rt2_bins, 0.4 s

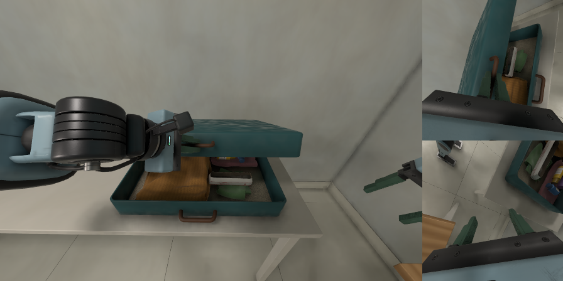R 395 -414 215, 24 30 -93, 71 59 37, 70. L 492 42 309, 65 -51 -57, -66 0 -75, 10. Base. Head 0 34. Camera 206 0 521, 82 0 -57, 0 -100 0

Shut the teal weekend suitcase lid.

0 128 128 128 128 128 128 92 117 128 105 128 135 129 237 128 128 128 128 128
